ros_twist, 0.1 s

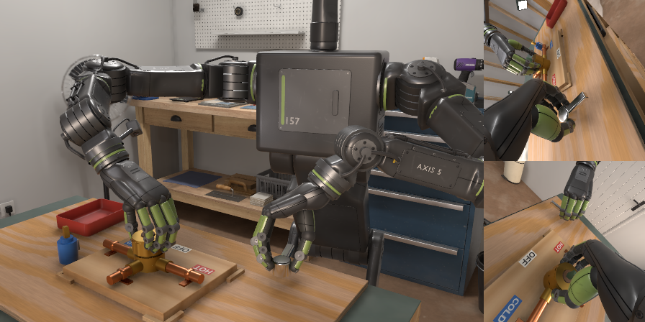R 506 -168 78, -1 0 -100, 2 100 0, 48, tips 14 14 124, 21 76 126, 5 80 126, -12 73 121, -27 72 109. L 453 51 52, 33 3 -94, -10 100 0, 25, tips 16 -28 124, 21 -69 125, 4 -67 126, -12 -63 122, -28 -65 109. Base. Camera 1094 258 405, -89 -39 -26, -40 92 -1

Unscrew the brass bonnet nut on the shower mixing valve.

right_twist: {linear: {x: -0.001, y: -0.011, z: 0.000}, angular: {x: -0.01, y: 0.00, z: 1.91}}
right_gripper: {position: 0.033}
right_thumb: {thumb_x: 0.000, thumb_y: 0.000, thumb_z: 0.000}
right_index: {index_x: 0.000, index_y: 0.000, index_z: 0.000}
right_middle: {middle_x: 0.000, middle_y: 0.000, middle_z: 0.000}
right_ring: {ring_x: 0.000, ring_y: 0.000, ring_z: 0.000}
right_little: {little_x: 0.000, little_y: 0.000, little_z: 0.000}
left_twist: {linear: {x: 0.000, y: 0.000, z: 0.000}, angular: {x: 0.00, y: 0.00, z: 0.00}}
left_gripper: {position: 0.010}
left_thumb: {thumb_x: 0.000, thumb_y: 0.000, thumb_z: 0.000}
left_index: {index_x: 0.000, index_y: 0.000, index_z: 0.000}
left_middle: {middle_x: 0.000, middle_y: 0.000, middle_z: 0.000}
left_ring: {ring_x: 0.000, ring_y: 0.000, ring_z: 0.000}
left_little: {little_x: 0.000, little_y: 0.000, little_z: 0.000}
cmd_vel: {linear: {x: -0.001, y: -0.001}, angular: {z: -0.01}}
